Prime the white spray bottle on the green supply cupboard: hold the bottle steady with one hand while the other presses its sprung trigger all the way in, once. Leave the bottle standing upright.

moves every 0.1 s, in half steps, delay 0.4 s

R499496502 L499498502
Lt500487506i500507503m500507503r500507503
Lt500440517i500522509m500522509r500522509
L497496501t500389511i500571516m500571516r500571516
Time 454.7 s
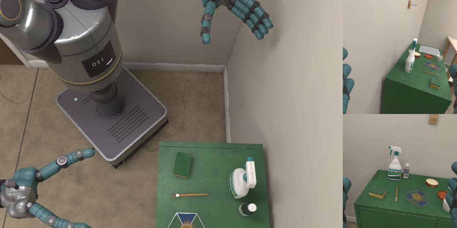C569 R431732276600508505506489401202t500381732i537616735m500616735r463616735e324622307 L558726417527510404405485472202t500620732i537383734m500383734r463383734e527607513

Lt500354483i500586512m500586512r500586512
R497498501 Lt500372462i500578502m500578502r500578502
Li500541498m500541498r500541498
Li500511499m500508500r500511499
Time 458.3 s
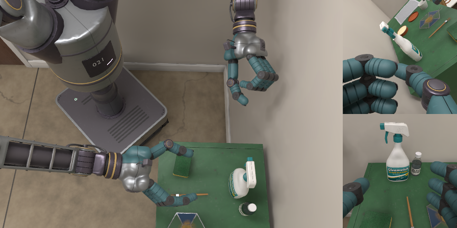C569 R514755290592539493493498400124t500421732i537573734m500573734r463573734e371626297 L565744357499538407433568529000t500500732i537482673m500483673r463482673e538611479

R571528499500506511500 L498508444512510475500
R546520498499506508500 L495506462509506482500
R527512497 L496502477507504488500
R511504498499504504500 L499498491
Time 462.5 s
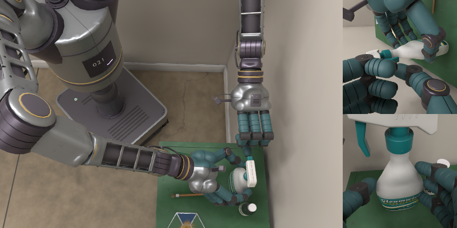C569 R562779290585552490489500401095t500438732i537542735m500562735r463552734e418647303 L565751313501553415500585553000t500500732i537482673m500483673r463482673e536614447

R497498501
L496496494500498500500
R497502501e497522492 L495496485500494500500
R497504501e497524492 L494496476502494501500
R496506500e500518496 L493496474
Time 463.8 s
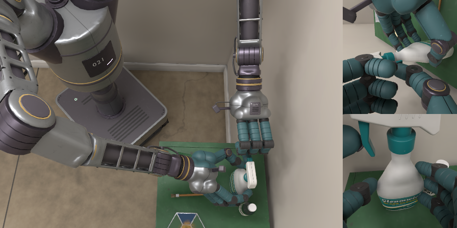C569 R562779289585551490488499401094t500440731i537543735m500562735r463552734e418648303 L565751306503554416498584554000t500500732i537482673m500483673r463482673e535615442

Rt500522497i500481495m500483498 L498492478
R494508515 L496490481t500495498
Rt500522496i500482495m500484498
L497492486t500494498
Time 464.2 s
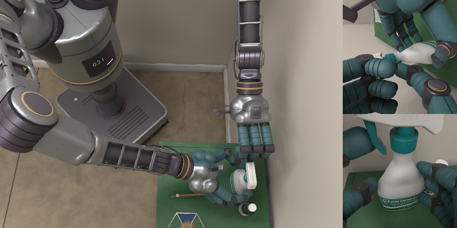C569 R562779289585551488487499401094t500441731i537544736m500563735r463552734e419647304 L565752303503554416498584554000t500503733i537482673m500483673r463482673e536616440

hold
L497492492t500493498
R496510509496498500500 L497492501
R495510507500498500500 L497490518t500494497
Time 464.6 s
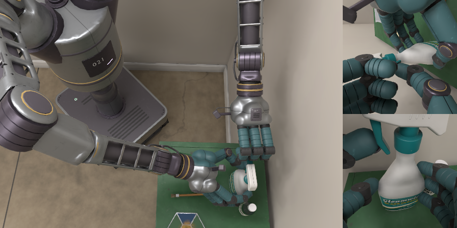C569 R562779289585551488487499401093t500442731i537546736m500564735r463553734e419646304 L565752302503554416497584554000t500503733i537482673m500483673r463482673e536617440

R497508503502498501500 L496490539t500494497
R495506502 L496490556
R495504502500498500500 L495492564
R497502501t500512499i500492499m500493500r500494500 L498490568t500502501
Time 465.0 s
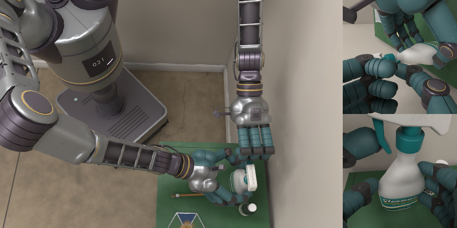C569 R562779289585551489487499401093t500443731i537547736m500564734r463553734e419646304 L565752302503554416498584554000t500501733i537482673m500483673r463482673e536617440

R496500499t500501500i500501500m500501500r500501500 L494488566t500504501
R496500499t500500499i500502500m500502500r500502500 L495482564
Rt500500499i500503500m500503500r500503500 L494480566
Rt500500499i500503500m500503500r500504500 L495474564t500501501
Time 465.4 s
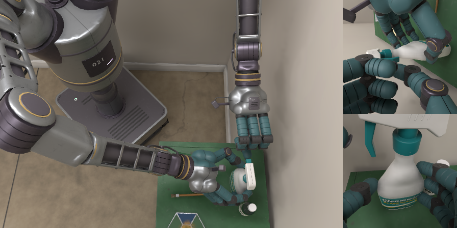C569 R562779290585552490489500401093t500441731i537544735m500562734r463551734e418647303 L565750312504553416498585553000t500496730i537482673m500483673r463482673e535613446

Rt500499500i500503500m500503500r500504500 L493472562
R491492501t500492500i500512499m500508500r500511500 L495470558
R482486502t500485501i500521499m500513500r500515500 L493468553
R466476504t500485501i500523499m500514500r500516500 L494468545
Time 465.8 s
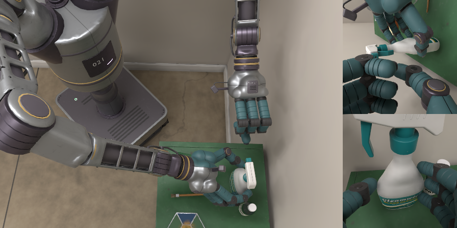C569 R562779290585552491489500401098t500438731i537547735m500564734r463553734e417648303 L564748325504553415498585553000t500499731i537482673m500483673r463482673e534607454

R450466507t500492501i500515500m500508500e468470494 L495472536
R433456508t500500501i500504500m500500501r500503500e453456493 L496478526
R417446511t500497500i500505500m500503500r500505500e439448492 L496486516
R408438512t500491500i500510500m500509500r500510500e426442491 L497490507
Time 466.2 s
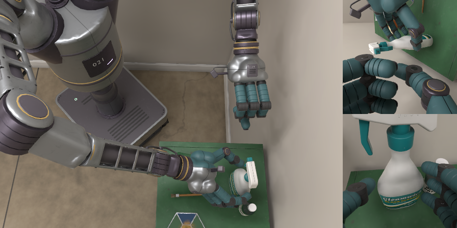C569 R561779289585552490489500401113t500431731i537559735m500573734r463563734e416647302 L564742337504553415498585553000t500500732i537482673m500483673r463482673e530601462

R401438511t500485500i500515500m500515500r500515500e419440494 L497494503
R406440511t500481500i500517500m500517500r500517500e418446496
R415446510t500485500i500517500m500517500r500517500e422454498
R432456510t500482500i500517500m500514500r500517500e434468498 L497496501
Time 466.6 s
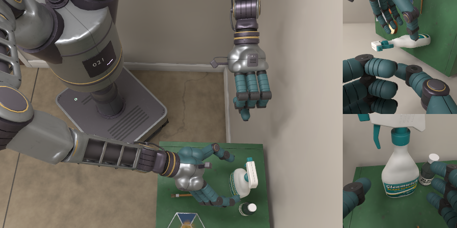C569 R548771291585551490488500401127t500424732i537573735m500580735r463573734e408636302 L564738343503553415498585553000t500500732i537482673m500483673r463482673e527597466

R454468508t500482500i500515500m500517500r500515500e452482497
R474480505t500484500i500511500m500510500r500510501e470496495
R490488505t500487500i500510500m500506500r500512500e485504494
Rt500491500i500509500e496510494
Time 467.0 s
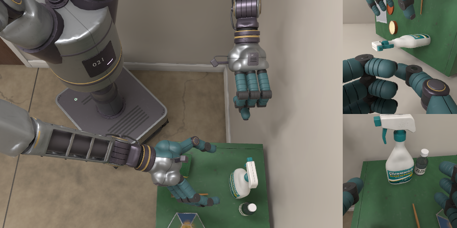C569 R529759293585552489487500401166t500406732i537593735m500600735r463593735e393621303 L564738343503553415498585553000t500500732i537482673m500483673r463482673e527597466

R497498501
Ri500502500
hold
hold
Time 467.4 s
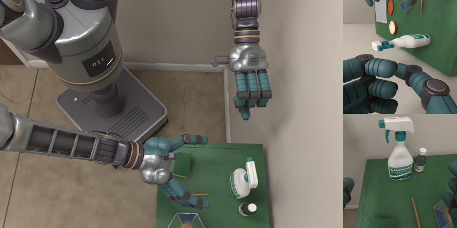C569 R523755294585552490488500401202t500386732i537611735m500616735r463611735e386617304 L564738343503553415498585553000t500500732i537482673m500483673r463482673e527597466

R499496504
hold
hold
R499496502
